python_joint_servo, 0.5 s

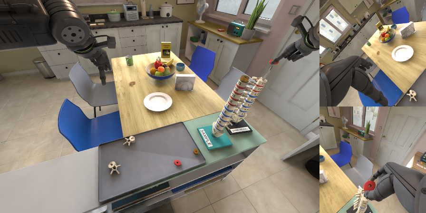R joints 97 75 -71 77 65 -75 67, 572 -559 437, 38 24 -89, 52 -86 -1, 18, tips 12 17 105, 13 59 106, 6 37 56, -8 35 50, -18 34 45. L joints 132 35 -115 101 90 -67 65, 556 119 435, 0 0 -100, -100 0 0, 81, tips 13 10 103, 18 -89 104, 3 -90 105, -11 -90 102, -24 -88 86. Torso joints 740. Base. Head -8 44. Camera 135 -13 664, 71 -10 -70, -14 -99 0
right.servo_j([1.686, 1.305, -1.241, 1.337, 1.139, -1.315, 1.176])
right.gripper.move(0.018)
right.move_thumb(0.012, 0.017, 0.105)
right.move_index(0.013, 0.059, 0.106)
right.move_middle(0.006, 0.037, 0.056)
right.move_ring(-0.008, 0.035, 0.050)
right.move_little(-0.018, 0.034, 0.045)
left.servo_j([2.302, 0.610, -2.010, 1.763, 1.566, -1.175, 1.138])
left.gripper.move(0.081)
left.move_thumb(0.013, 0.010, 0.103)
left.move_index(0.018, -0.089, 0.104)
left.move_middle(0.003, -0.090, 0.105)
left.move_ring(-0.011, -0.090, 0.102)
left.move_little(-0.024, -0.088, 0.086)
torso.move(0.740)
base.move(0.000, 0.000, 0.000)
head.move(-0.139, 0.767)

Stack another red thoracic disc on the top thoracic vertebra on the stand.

right.servo_j([1.665, 1.294, -1.253, 1.308, 1.092, -1.297, 1.220])
right.gripper.move(0.003)
right.move_thumb(0.013, 0.024, 0.104)
right.move_index(0.014, 0.053, 0.105)
right.move_middle(0.006, 0.037, 0.057)
right.move_ring(-0.008, 0.034, 0.051)
head.move(-0.141, 0.767)
